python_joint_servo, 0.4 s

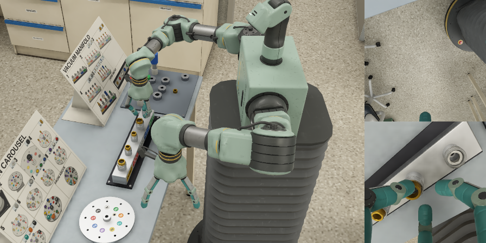R joints 72 42 -80 111 -141 113 22, 456 -195 965, 0 0 -100, -99 -15 0, 29, tips 0 -23 146, 19 11 146, -20 11 146. L joints -9 126 10 130 -85 80 -72, 326 360 1162, 0 0 -100, 0 -100 0, 142, tips 0 82 147, 71 -41 147, -71 -41 147. Torso joints 456. Base. Camera 298 1178 2190, 0 -73 -68, -100 -1 1
right.servo_j([1.255, 0.741, -1.394, 1.943, -2.455, 1.973, 0.376])
right.gripper.move(0.029)
right.move_thumb(0.000, -0.023, 0.146)
right.move_index(0.019, 0.011, 0.146)
right.move_middle(-0.020, 0.011, 0.146)
left.servo_j([-0.162, 2.197, 0.183, 2.266, -1.476, 1.392, -1.257])
left.gripper.move(0.142)
left.move_thumb(0.000, 0.082, 0.147)
left.move_index(0.071, -0.041, 0.147)
left.move_middle(-0.071, -0.041, 0.147)
torso.move(0.456)
base.move(0.000, 0.000, 0.000)

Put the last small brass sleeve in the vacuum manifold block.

right.servo_j([1.235, 1.052, -1.378, 2.105, -2.379, 1.907, 0.218])
right.gripper.move(0.030)
right.move_thumb(0.000, -0.023, 0.147)
right.move_index(0.020, 0.012, 0.147)
right.move_middle(-0.019, 0.011, 0.146)
